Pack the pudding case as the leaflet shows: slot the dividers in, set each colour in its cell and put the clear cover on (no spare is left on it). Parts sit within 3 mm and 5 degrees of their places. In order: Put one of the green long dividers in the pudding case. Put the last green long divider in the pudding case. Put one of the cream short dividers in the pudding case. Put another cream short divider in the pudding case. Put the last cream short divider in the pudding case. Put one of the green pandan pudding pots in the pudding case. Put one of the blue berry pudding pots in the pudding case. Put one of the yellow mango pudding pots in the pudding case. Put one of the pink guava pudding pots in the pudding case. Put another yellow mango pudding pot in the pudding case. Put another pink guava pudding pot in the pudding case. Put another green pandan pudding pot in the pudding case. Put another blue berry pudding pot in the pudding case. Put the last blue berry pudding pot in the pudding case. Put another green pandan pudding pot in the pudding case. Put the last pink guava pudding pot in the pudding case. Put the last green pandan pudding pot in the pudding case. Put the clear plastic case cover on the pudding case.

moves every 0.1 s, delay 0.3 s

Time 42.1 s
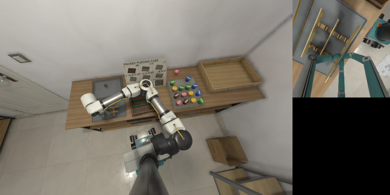C567 R415719307500600500519500402000t500493698i504503699m497503699e502657335

R527493511499514500500
R533495514499520500500
R537497515498524500500
R539499515498525500500
R539499516498526500500
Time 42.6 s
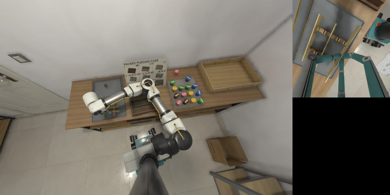C567 R420718308500600499512499401000t500493698i504503699m497503699e507657337

R539500516498526499500
R539499516498526499500
R539499516498526499500e542500510
R539499516499526499500
R539499516499526498500
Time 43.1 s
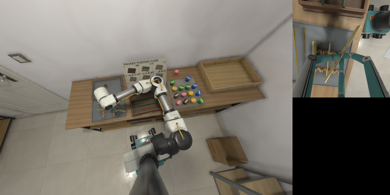C567 R435717315498600497478497403000t500493698i504503699m497503699e523659343

R538499515499525498500
R538499515499525498500
R538499515500526498500
R538499515500526498500
R539499516500526498500
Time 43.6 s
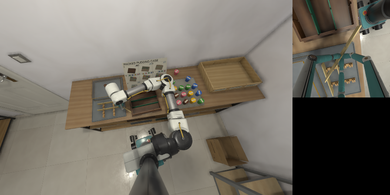C567 R450718322498600496445495417000t500493698i504503699m497503699e539659347

R539499516500526499500
R539499516500526499500
R538500515500526499500
R537503515499525498500
R535506514499524498500
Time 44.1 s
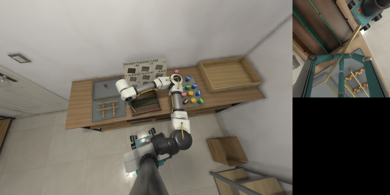C567 R466717329498600496419496442000t500493698i504503699m497503699e556660347

R527512511500518498500
R517515507500512499500
R508513502
hold
hold
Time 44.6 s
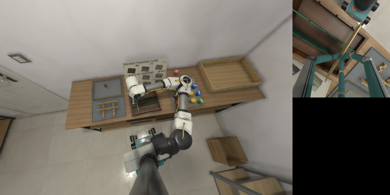C567 R480719335498600495404497472000t500493698i504503699m497503699e571661345

hold
hold
R499502499
R499505499
R499506499
R499506499
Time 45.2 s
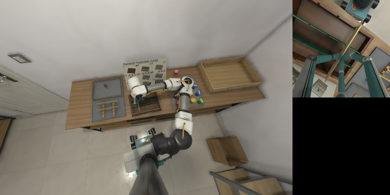C567 R482723336499600495403498477000t500493698i504503699m497503699e573663344

R499506499
R499505499
R499504499
R499502500e503500499
R499504500e504501499
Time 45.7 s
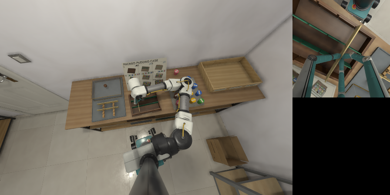C567 R482725336499600495403498477000t500493698i504503699m497503699e573664344

R499506500e504502499
R499507499e504503499
R499506498
hold
hold
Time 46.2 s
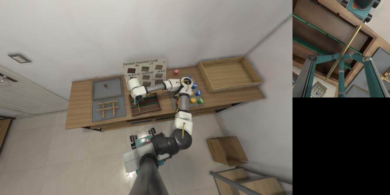C567 R482728336499600495403498477000t500493698i504503699m497503699e573665344

hold
hold
R500503498502500501500
R500507498503500501500
R500511497504500501500
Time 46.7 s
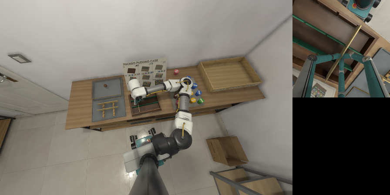C567 R482729336499600495403498477000t500493698i504503699m497503699e573665344

R500512497
R500512497502500501500
R500511499
hold
R499502499501500500500
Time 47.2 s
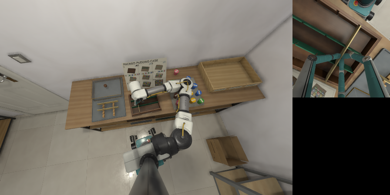C567 R482732336498600499403497477000t500493698i504503699m497503699e574667344

hold
hold
hold
R500499499t500514495i482489492m517489492
R500498499t500499500i500500501m500500501
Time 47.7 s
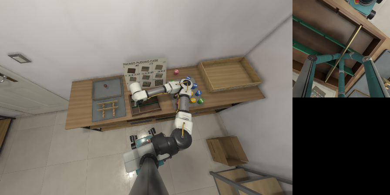C567 R482735336497600500403497477000t500493698i504503699m497503699e575669343

Ri501500500m499500500
R500496499t500499499i501500499m499500499
R499487499t500499499i501500499m499500499
R498475498500499499500t500498500i502501500m498501500
R491465497500495499500t500492501i509504500m491505500
R482462495500490499500t500492501i509504500m491504500
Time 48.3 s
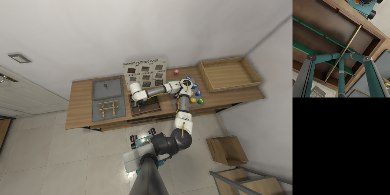C567 R482735336497600500403497477003t500490698i505504700m495504699e575669343

R471471493500484499500t500496501i506503500
R463483491500479499500m498500500
R459492490501476498500
R457496490501474499500
R457498490501474499500
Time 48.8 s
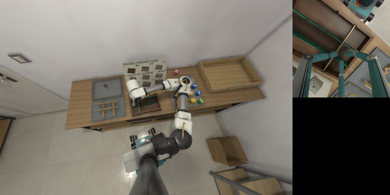C567 R477724335498600500405498468022t500482699i515509699m485509699e569663345

R457498491500474499500
R457498491500474499500e457496500
R457498491500475500500e459495499
R457498490501475500500
R457499490500475501500
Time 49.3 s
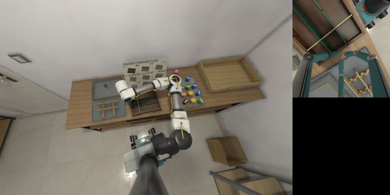C567 R461722332500600500422500438021t500483699i515509699m485508699e550661347

R457498490500474501500
R457498490500474501500
R457498490501474501500
R457498490501474500500
R457499490501475500500
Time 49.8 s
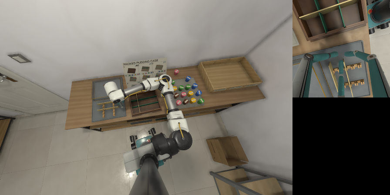C567 R445721328500600500448500414021t500483699i515509699m485508699e534659346

R457499490500475500500
R457499490500475501500
R458500491500474501500
R460506491500475501500
R463514491501477500500
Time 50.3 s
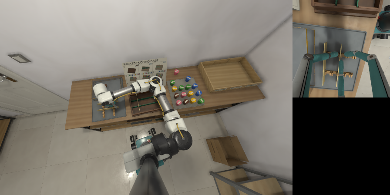C567 R428721325501600500482500402021t500483699i515509699m485508699e517658341

R472521493501484500500
R482522495501490500500
R492516497
R497509499500498501500
hold
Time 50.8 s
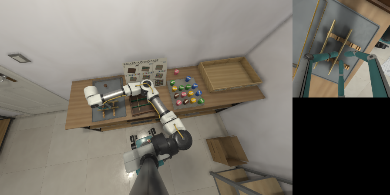C567 R413724322501600500514500401021t500483699i515509699m485508699e503659335

R500500499
hold
hold
R500507498t500501500i499499500m501500500e500501500
R501514498t500506498i493495498m508496498
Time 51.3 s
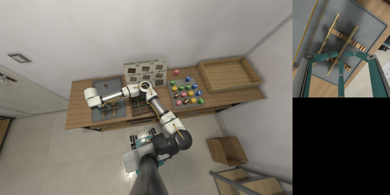C567 R411729321500600500518500402021t500483699i515509699m485508699e502662334

R501519498t500502500i499499500m502499500
R501519499t500504499i496498499m504498499
R500513499t500509497i490494496m510494496
Rt500499501i501501501m498501501
Ri505503502
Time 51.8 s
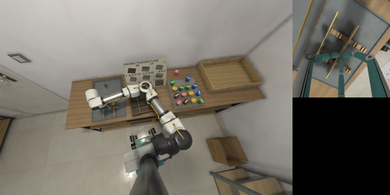C567 R411733321500600500518500402013t500486699i511506699m489506699e502663334

Rt500494502i507504503m492504503
Rt500498501i503501501m498501501
Ri501500500
Rt500501500
Rt500504500i497499500m503498500
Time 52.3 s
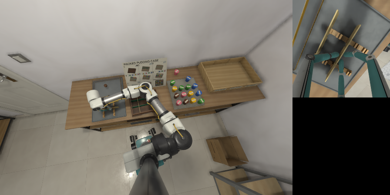C567 R411736321500600500518500402017t500485700i513508700m487508700e502665334

Rt500507499i496498500m505497500
Rt500506500i496498500m505497500
Rt500506500i495497500m505497500
Rt500501500i496497500m505497500
Rt500500499i495497500m506496499
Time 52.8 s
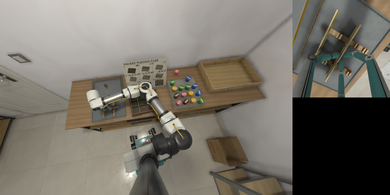C567 R411736321500600500518500402008t500490700i510506700m491505700e502665334

Ri495496499
Rt500514495i488493494m513492493
Rt500525490i476486486m525486486
Rt500532486i466480479m535480479
R500498499m534479479
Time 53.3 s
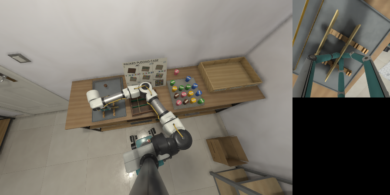C567 R411736321500600500518500402002t500490700i506503700m495503700e502665334

R500491498i467480480
R500481498
R500468498
R500458499
R503458500
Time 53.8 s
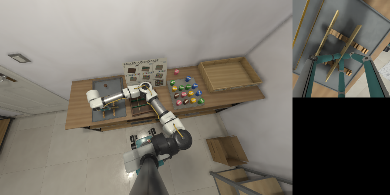C567 R411735321500600500518500402000t500494699i504503699m497503699e502665334

R505466500
R506478500
hold
hold
hold
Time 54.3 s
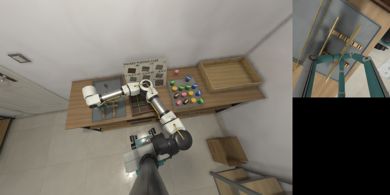C567 R412721321500600500518500402000t500494699i504504699m497504699e503658335

hold
R508496501500502500500
R517493503500505500500
R529493505499512501500e530498515
R537495507499517501500
R543497508499521501500
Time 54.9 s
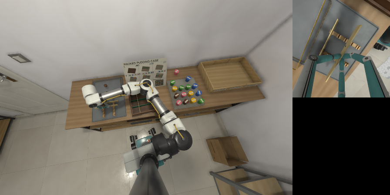C567 R413719322500600500518500402000t500494699i504504699m497504699e504657335

R546498509498523500500
R547499509498524500500
R547499509498525500500
R547500508498524500500
R546500508498524500500
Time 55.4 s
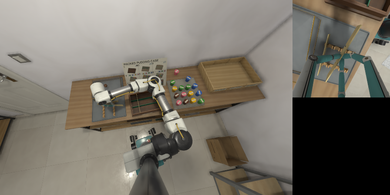C567 R427717325498600499496499400000t500494699i504504699m497504699e518657342

R546499508498524500500
R546499508499524499500
R546499508499525499500e548499503
R546499508499524498500
R546499508499524498500
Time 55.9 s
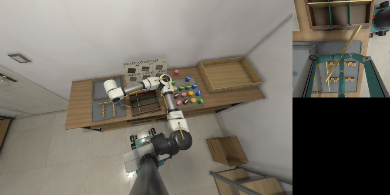C567 R446717328497600497463496407000t500494699i504504699m497504699e537659346

R546499508499524498500
R546500509499524499500
R546499509499524499500
R546499508499524499500
R546499508499525499500
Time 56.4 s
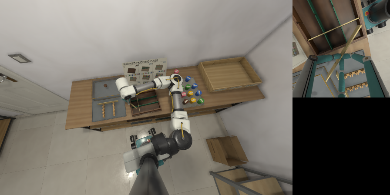C567 R464718333497600497434496425000t500494699i504504699m497504699e556659347

R546499508499524498500
R546500508499524498500
R544502508500523498500
R541506508500522499500
R530512505500516499500
